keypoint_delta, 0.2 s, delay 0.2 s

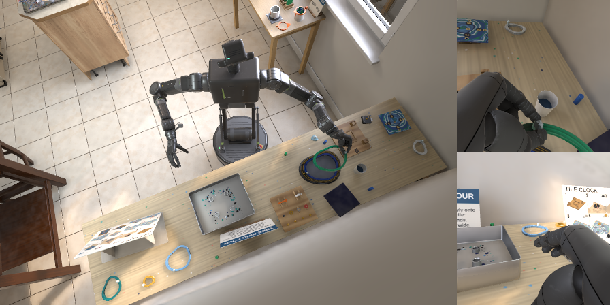R -383 1411 469, 49 72 -49, -28 -40 -87, 96, tips 15 -12 123, 21 106 124, 4 106 125, -13 107 122, -28 104 102. L 565 1374 476, 17 69 -71, -93 -12 -34, 0, tips 15 -36 124, 16 -59 125, 7 -45 63, -10 -43 56, -22 -41 51. Base. Camera 1588, -7 94 33, 100 7 0

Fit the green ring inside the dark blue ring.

R505498500500501500500500500t500500500i500500500r500500500 L505503500504500502495499499t504485495i502512496m500500500r500500500l500500500 B499500500
